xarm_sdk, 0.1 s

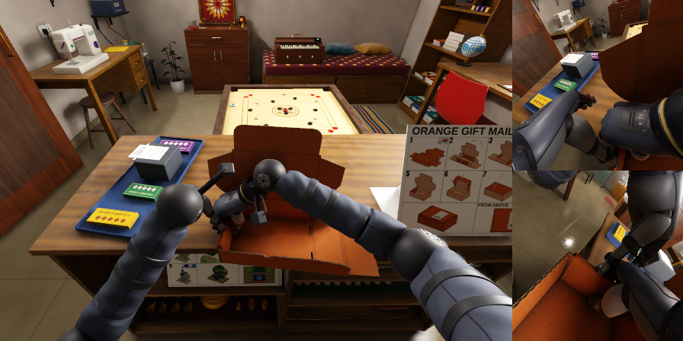R 515 76 20, 1 0 -100, 6 100 0, 10, tips 15 33 124, 20 59 124, 4 59 124, -13 59 120, -28 61 109. L 526 123 86, 22 -29 -93, -79 -61 1, 96, tips 16 15 122, 21 -106 124, 4 -106 125, -13 -106 122, -28 -103 103. Base. Head 0 40. Camera 132 1 555, 77 0 -64, 0 -100 0
right.set_servo_cartesian([515.3, 76.0, 20.4, 179.9, 0.3, 176.4])
right.set_gripper_position(91)
right.move_thumb(15.4, 33.4, 123.6)
right.move_index(20.4, 58.8, 124.2)
right.move_middle(3.8, 58.6, 123.8)
right.move_ring(-12.6, 58.7, 120.3)
right.move_little(-27.6, 61.1, 109.1)
left.set_servo_cartesian([526.0, 123.4, 86.0, 179.6, -21.2, -52.2])
left.set_gripper_position(850)
left.move_thumb(16.5, 15.2, 122.0)
left.move_index(20.9, -106.3, 124.0)
left.move_middle(4.1, -106.4, 125.4)
left.move_ring(-12.6, -106.4, 122.1)
left.move_little(-27.6, -102.9, 103.1)
base.move(0.0, 0.0, 0.0)
head.move(0.1, 40.0)

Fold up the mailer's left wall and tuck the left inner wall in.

right.set_servo_cartesian([516.2, 75.2, 16.9, 180.1, 0.0, 176.4])
right.set_gripper_position(3)
right.move_thumb(17.5, 64.4, 109.6)
right.move_index(20.0, 43.1, 117.7)
right.move_middle(4.4, 51.3, 120.6)
right.move_ring(-12.4, 57.4, 119.9)
right.move_little(-27.6, 59.1, 109.1)
left.set_servo_cartesian([528.4, 120.0, 68.8, 181.8, -20.3, -52.6])
left.set_gripper_position(825)
left.move_thumb(11.9, 6.8, 124.2)
left.move_middle(4.1, -106.0, 125.4)
left.move_ring(-12.5, -105.5, 122.2)
left.move_little(-27.8, -104.4, 102.8)
base.move(0.1, 0.0, 0.0)
